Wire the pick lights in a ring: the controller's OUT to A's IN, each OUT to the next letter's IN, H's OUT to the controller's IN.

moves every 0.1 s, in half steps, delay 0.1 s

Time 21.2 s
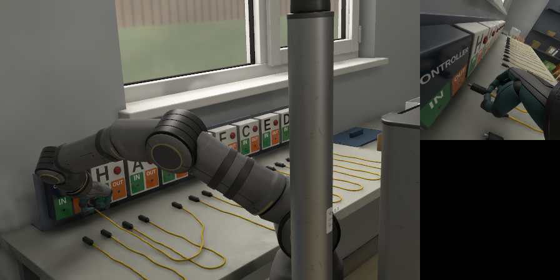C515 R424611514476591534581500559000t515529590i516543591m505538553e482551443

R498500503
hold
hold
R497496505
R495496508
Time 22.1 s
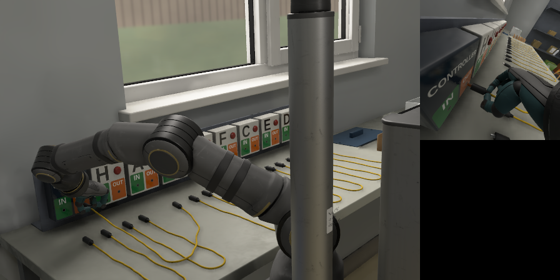C515 R422611515476591533581500559000t515529590i516543591m505538553e481554445

R489500517
R486500519
R485500521
R483500523
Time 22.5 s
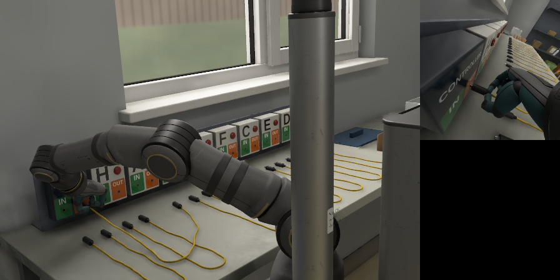C515 R420611517476591533581500558000t513530590i516543591m505538553e479557447

R486500519
hold
hold
hold
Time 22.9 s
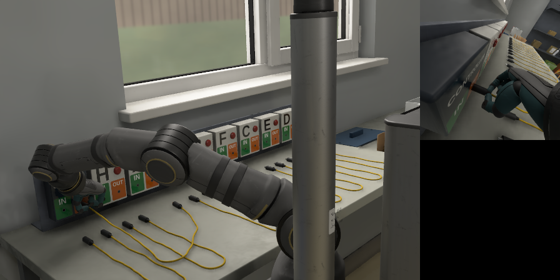C515 R419611518476591533581500558000t513530590i516544591m505538553e479559448

hold
R496500507
R501500503t502506497i501494496m500500501
R503500499t502499499i500504499m500499503
R508496495t501494501i498511500m500499508
R515480491t501492502i498512501m500499505
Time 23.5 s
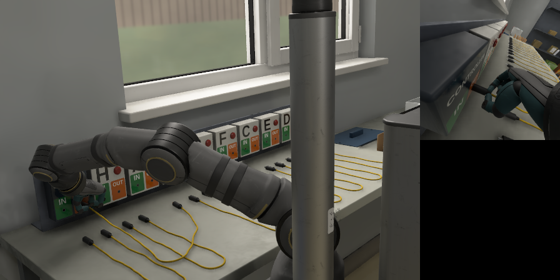C515 R419611518475591533581500559000t513530590i516545591m505538554e479558448

R531462489t501492502i499510501
R562454499500502500500t500497500i499504500m500500502
R594460516m500500503
R623474534502504501500i500499500m500500503
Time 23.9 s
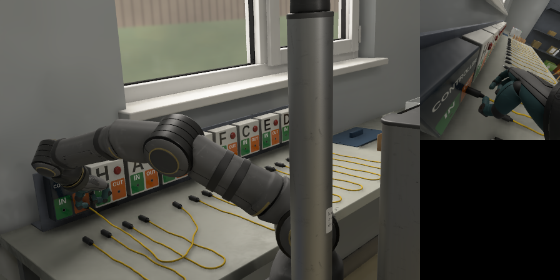C515 R423607517476591534581500559012t514522591i514557592m505537559e482552445

R637488548502506501500
R643498554502508501500
R644504557502508501500
R643506559502508501500
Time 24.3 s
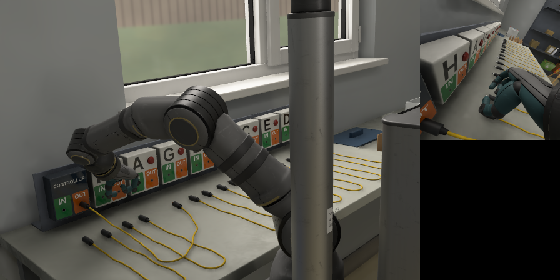C515 R442604523476590535582500557011t514523590i514556592m505537562e492540443

R643508559502508501500
R635524556502508501500
R622542550502508501500
R591558536502508501500
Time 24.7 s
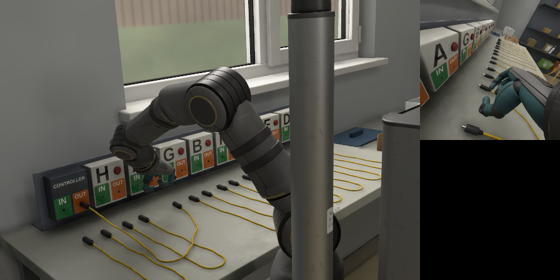C515 R463605531476590537585500553011t514523590i514556592m505537562e502534444

R562564522502508501500
R533550511
hold
hold
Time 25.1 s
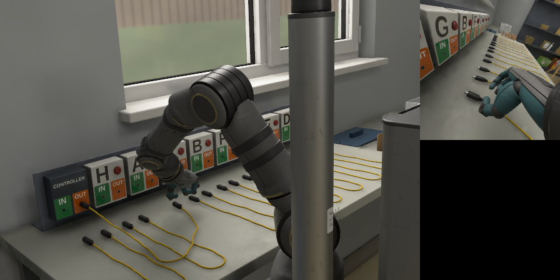C515 R475614536477589539587500550011t514523590i514556592m505537562e502534446

hold
hold
hold
R497510505
R492522509503500499500
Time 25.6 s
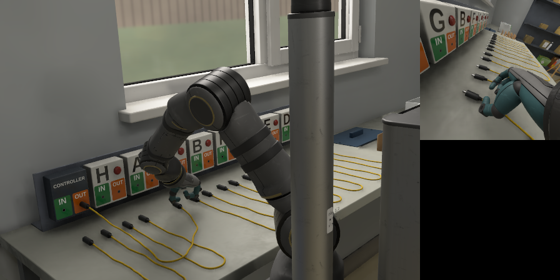C515 R476616536477589539587500549011t514523590i514556592m505537562e501535446

R491532511
R491536511t500502500i500497500
R495532508t501504500i501495500
R497526508t501504500
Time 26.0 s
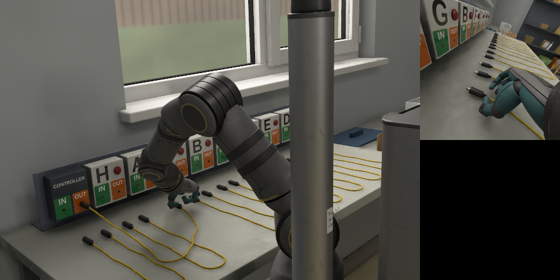C515 R474620537478589540587500549010t514523590i515555592m505537562e497537447

R498516503500498500500t501504500i501495500
R499508502i500495500
Rt500502500i500495500
Rt500502500i501495500
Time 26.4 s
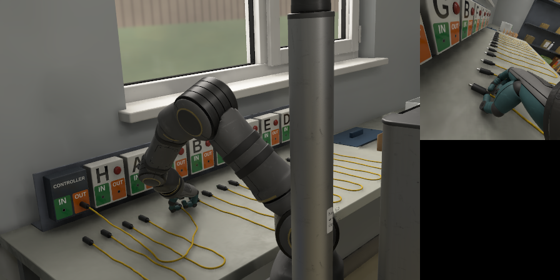C515 R474623538477589540587499550002t515528590i515549592m505537562e495539448

Rt500503500i501495500
Rt500503500i501495500
Rt500501499i500498499
Rt500507496i501493495m500500498
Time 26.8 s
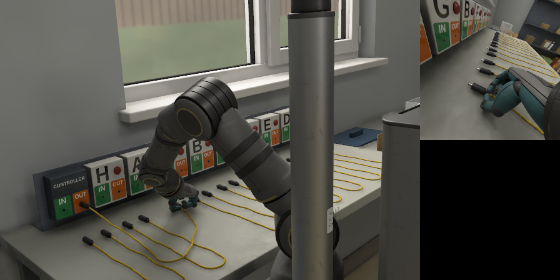C515 R474623538477589540587499550000t515529591i516545593m505537562e495539448

R501498503t501512494i502489493m500500497
R501482503t501512494i502489493
R501460503498498499500m500500497
R497428501498496499500t501510495i502491494m500500497
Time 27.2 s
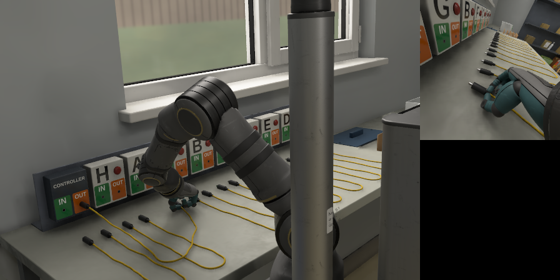C515 R474622538477589540587499550000t515530590i516544592m505537559e495539448

R491404499497492498500t501506497i501494497
R464406497497490498500t501505498i501495498m500500497
R436426497497490498500
R411472506497490498500i501495497m500500498
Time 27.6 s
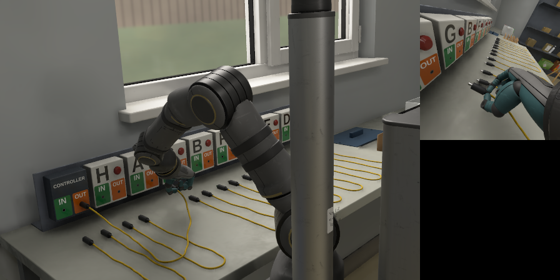C515 R471609538477590538585499553000t515529591i517544592m506537556e502534446

R404514518497490498500t500506497m500500498
R415534530497492498500t500507497i500494496
R434532534497492498500t501508496i500493495m500501498
R458520526t501509496i501492495
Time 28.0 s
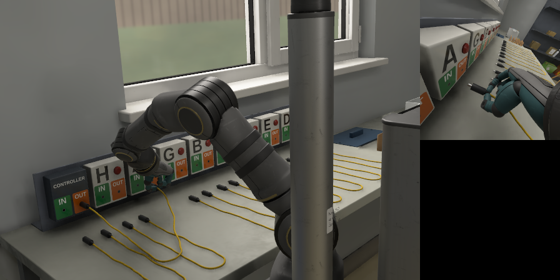C515 R458609540477591535582499557000t514529591i516544592m506537554e496539449

R479510515t502510495i502491494
hold
hold
Rt501507497i501494497
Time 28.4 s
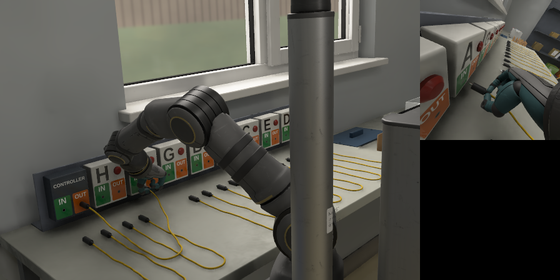C515 R454611542476591534581499559000t514530591i516544592m506538553e492543452

Rt501506497i501495497
R501500503
R497498505
R491498506
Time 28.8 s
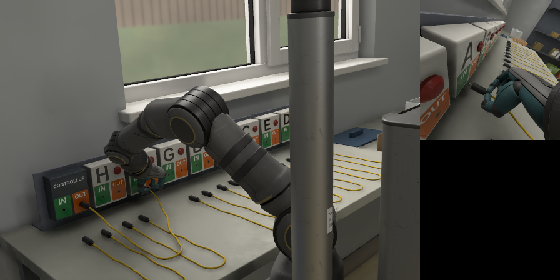C515 R454611543476591534581499559000t514530591i516544592m506538553e492543452

R489498510
R489500510
R492498514
R493498515
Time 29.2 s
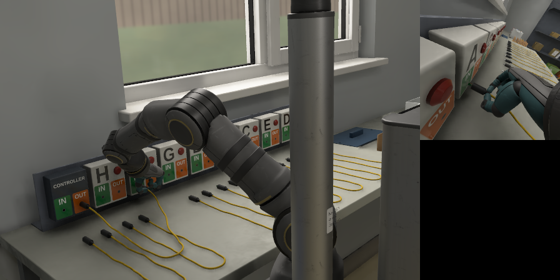C515 R452611544476591534581499559000t514530591i516544592m506538553e491544453

R491496518
R486498519
R483498520t501507497i501493496
R481500519t502508496i501492495
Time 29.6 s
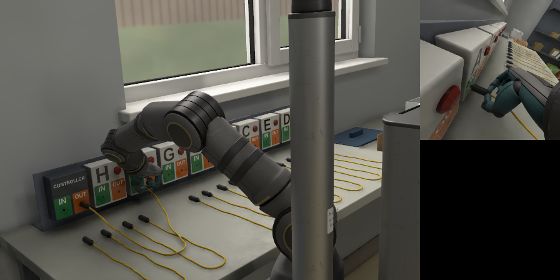C515 R451611546476591534581499559000t513530590i516544592m506538553e490546455

R485500517t503509496i502491495
R487500513t503510495i502490494
R483498515501498503500t502512495
R487500513t503512494i502489493
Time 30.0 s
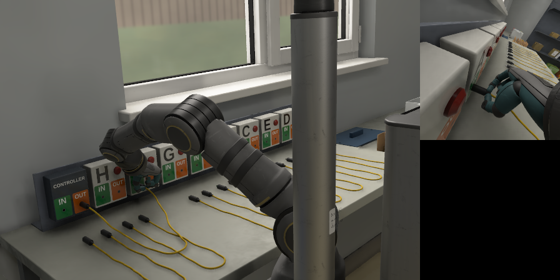C515 R450611547477591534581499558000t513530590i516544591m506538553e489547456

Ri502489494
hold
R490500512
R493500507t503507496i501494496m500500502
R498500503t502499499i499504499m500500505
R501500498t502494500i499511500m500499508
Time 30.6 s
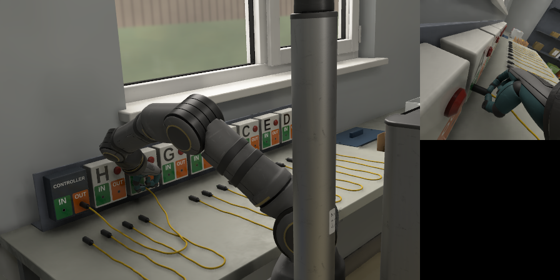C515 R450611547476591534581500559000t513530590i516544591m506538553e489547456

R507496497t502492501i499512501m500499504
R518480490t502492501i499510501m500500502
R532464487i499504500m500500503
R563456497t500499500
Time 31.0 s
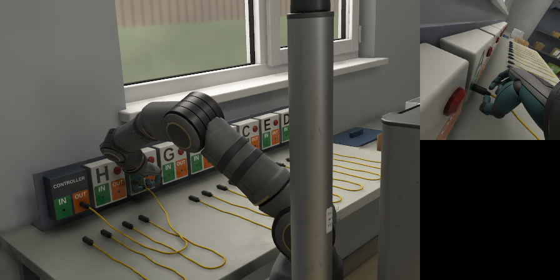C515 R451610546475591534581500559011t515523590i515557591m506537559e491544454

R596464516500500500500i500499500
R623478537502500501500
R636490550
R642500556502498501500
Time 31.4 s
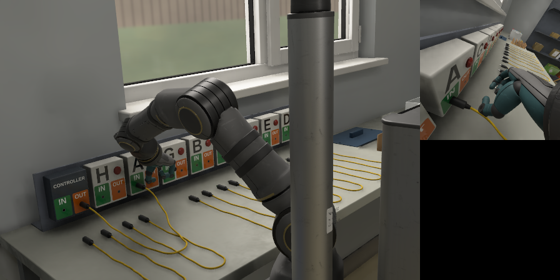C515 R462605547475591534581500559011t515523590i514556591m506537562e497539453

R644502557502498501500
R645504558502498501500
R643508559502498501500
R636522554502498504500
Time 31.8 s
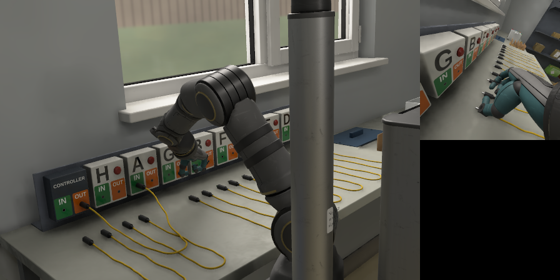C515 R483605556474590535580500560011t515523590i515556591m506537562e505535455

R622540550
R594556538
R565564524502498501500
R535550512
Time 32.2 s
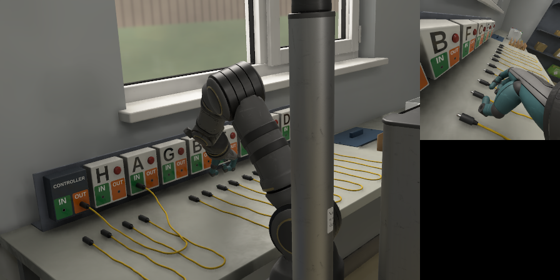C515 R503609563472589535579501561011t515523590i515556591m506537562e509534460

R516530505
hold
hold
hold
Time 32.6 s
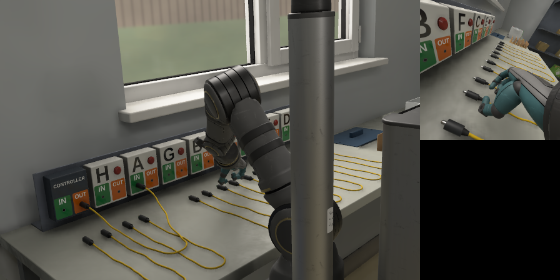C515 R507616565472589536579500561011t515523590i515556591m506537562e507536462

hold
R495510504
R491522506
R489532510
R490536508t500502500i500498500
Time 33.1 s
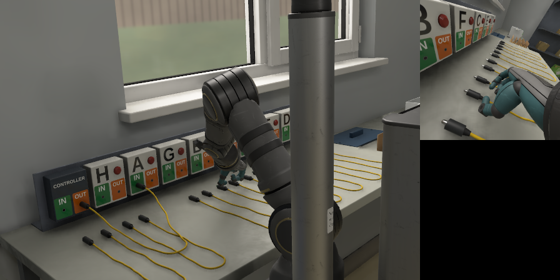C515 R506617566472589536579500561011t515523590i515556591m506537562e507537463

R493532507t500504500i500495500
R495526504t500504500
R498516503i501495500
R499510502t500502500i501495500
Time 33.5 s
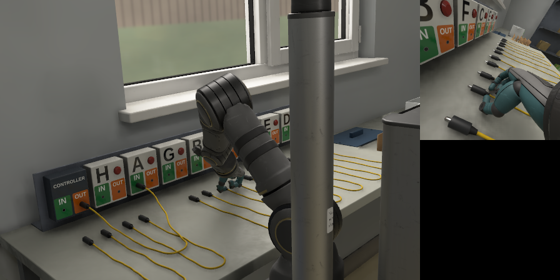C515 R505622567472589536579500561006t515526590i515552591m506537562e504540465

Rt500502500i501495500
Rt500502500i500495500
Rt500502500i500495500
Rt500503500i500495500
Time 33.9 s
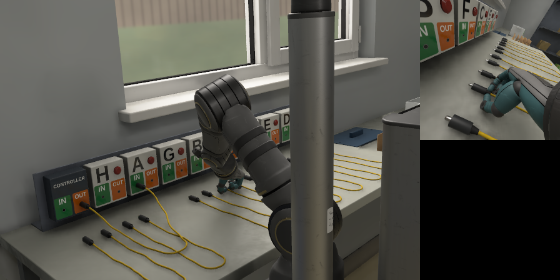C515 R505623567472589536579500561001t515528590i516547592m506537562e503540466

Rt500501499i500499499
Rt500505497i501496496m500500499
R500496500t501509495i502492494m500500497
R500480500t501510495i502491494
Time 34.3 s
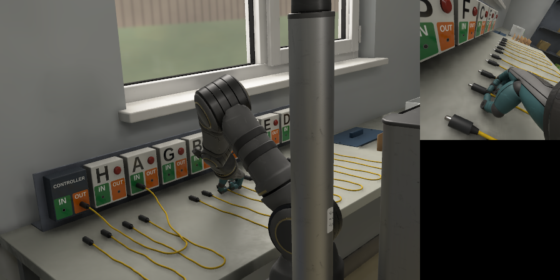C515 R505623567472589536579500561000t515529590i516545591m506537562e503540466

R500456500t501507497i501493497m500500497
R495424497t501504499i501496499m500500497
R483400489
R455402470498502499500m500500497
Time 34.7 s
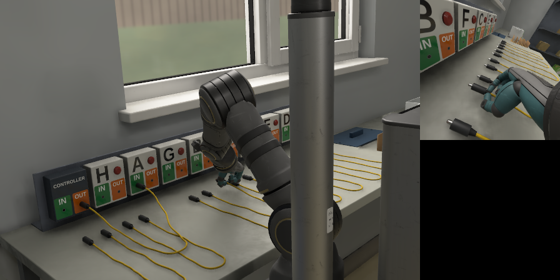C515 R504614566472589536579500561000t515529590i516545591m506537557e507537463

R426420452t500505498i500495498
R400450433497504498500t500506497i500494497m500500498
R386474426t501507497i501493497m500500498e490492456
R377494425497504498500t501506497i501494497m500500498
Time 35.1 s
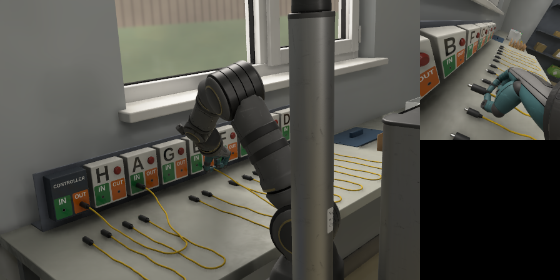C515 R494605559473590535580500560000t514529590i516544592m506537555e508533457

R373510432t501505498i501495497m500500498
R373526451497502498500t501506498m500501498
R378542473497502498500
R398542497
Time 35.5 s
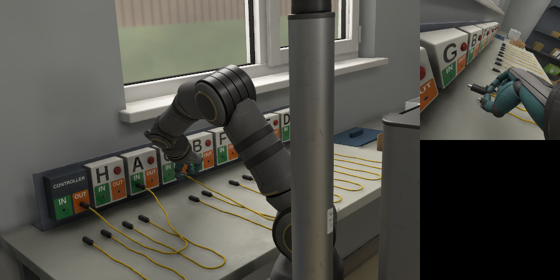C515 R473607549475590534581500559000t515529591i516544592m506538553e501536452

R422534512
R452520517t501507497i501494497
Rt501508496i502493496
Rt501506497i501495497
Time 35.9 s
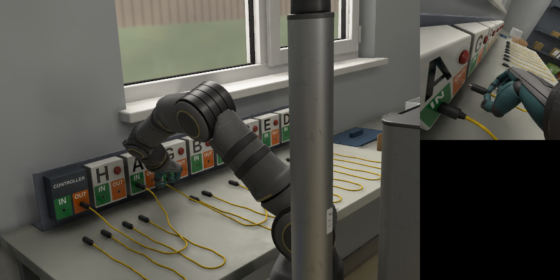C515 R463611550475591534581500559000t515530591i516544592m506538552e495542455

R498500503500500500500
hold
R502500501
hold
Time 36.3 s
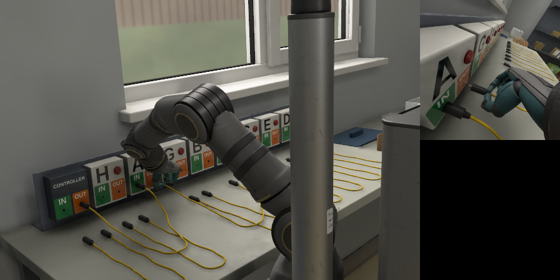C515 R462611551475591534581500559000t514530590i516544592m506538552e494543456

hold
hold
R503498499
hold
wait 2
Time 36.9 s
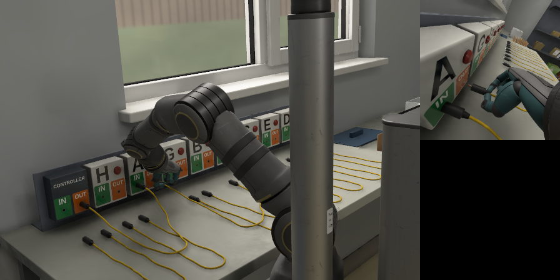C515 R463611551475591534581500559000t514530590i516544592m506538552e494542456

hold
R497498505
R494496510
R492496514
R492498514
R490500512
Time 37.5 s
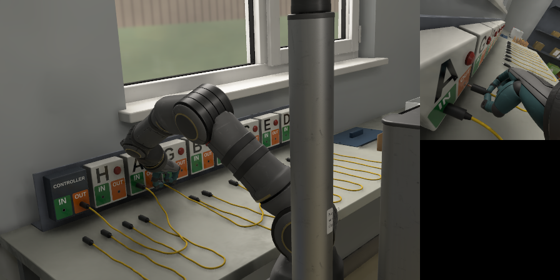C515 R462611552475591534581500559000t514530590i516544592m506538552e494543457

R488502511
R484500514
R482500514
R479500518t501506497i501493496
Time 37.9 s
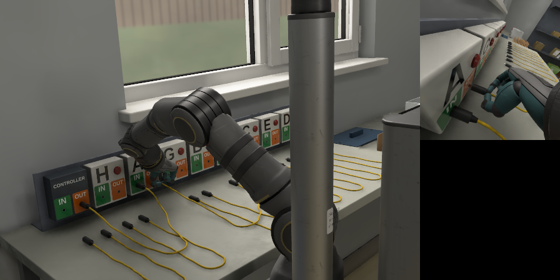C515 R460611553476591534581500558000t514530590i516544592m506538552e493545458

R479500518t502507497i502492496
R480500516t502508497i502491495
Rt503509496i502489494
Rt503510496i500488492
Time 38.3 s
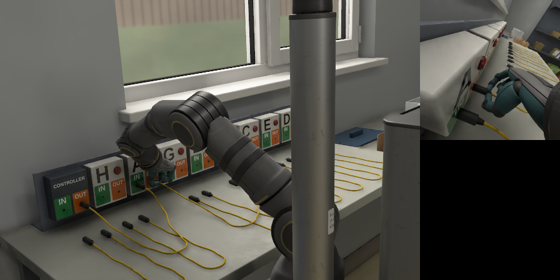C515 R459611555476591534581500558000t513531589i518546593m506538552e491547460

hold
Rt505510496
hold
R491500506
R493500503t504505498i502493495m500499502
R497500501t504498501i500503498m500498506
R499500497t503492503i499509499m499500507
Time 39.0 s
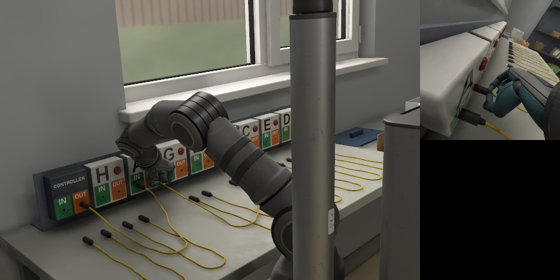C515 R458611555476591534581500558000t512531589i516547592m506537554e491547460

R503496495t503491501i499510499m499500508
R515480491t503490501i498509499
R532464487t501496500i499504500
R563456497t500499500i499501500
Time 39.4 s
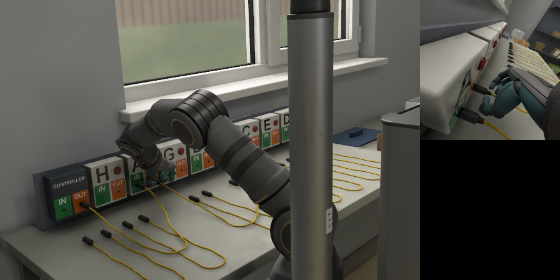C515 R459610554475591534581500559011t515522590i515556591m505537562e492546459

R595462515500502500500
R621476536502504501500i500499500
R637490548502506501500
R643498554502506501500
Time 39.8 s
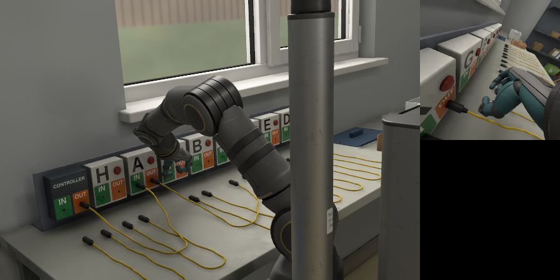C515 R472604556475591535582500558012t514522591i514556591m505537562e498540457

R644502557502506501500
R645502558502506501500
R644506557502506501500
R636522554502506501500
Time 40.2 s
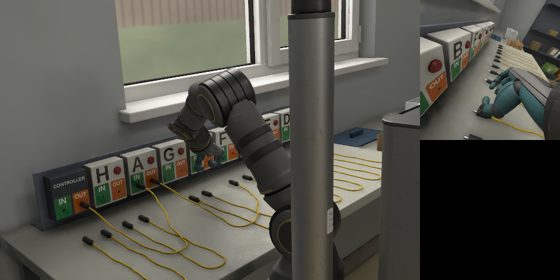C515 R497605566476590536584500555011t514522591i514556591m505537562e506537461

R623540549504506500500
R593556537504506500500
R563564523504506500500
R533548511
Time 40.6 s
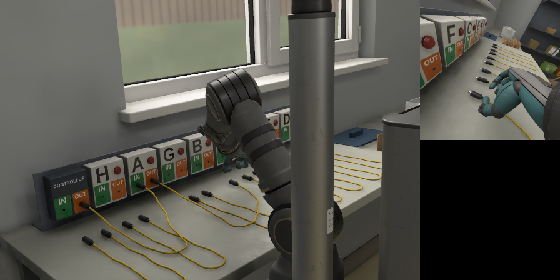C515 R512611572477589538585500553011t514522591i514556591m505537562e508538466

R516530505
R506512501500502500500
hold
hold
